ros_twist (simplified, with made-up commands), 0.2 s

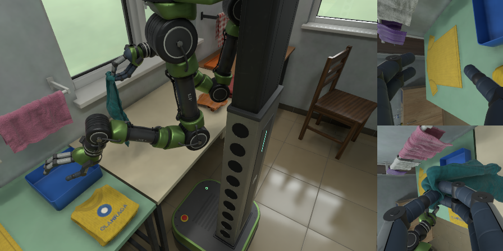R 421 186 568, 41 70 -59, -1 -64 -77, 0, tips 0 -9 144, 12 6 145, -12 5 146. L 333 562 387, 57 69 -44, -14 -45 -88, 70, tips 0 44 146, 12 -44 147, -12 -43 147. Base. Camera -326 715 979, 46 -64 -62, -82 -57 -3

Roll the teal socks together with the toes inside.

right_twist: {linear: {x: 0.000, y: 0.000, z: 0.000}, angular: {x: 0.00, y: 0.00, z: 0.00}}
right_gripper: {position: 0.000}
right_thumb: {thumb_x: 0.000, thumb_y: 0.000, thumb_z: 0.000}
right_index: {index_x: 0.000, index_y: 0.000, index_z: 0.000}
right_middle: {middle_x: 0.000, middle_y: 0.000, middle_z: 0.000}
left_twist: {linear: {x: 0.000, y: 0.000, z: 0.000}, angular: {x: 0.00, y: 0.00, z: 0.00}}
left_gripper: {position: 0.070}
left_thumb: {thumb_x: 0.000, thumb_y: 0.000, thumb_z: 0.000}
left_index: {index_x: 0.000, index_y: 0.000, index_z: 0.000}
left_middle: {middle_x: 0.000, middle_y: 0.000, middle_z: 0.000}
cmd_vel: {linear: {x: 0.000, y: 0.000}, angular: {z: 0.00}}
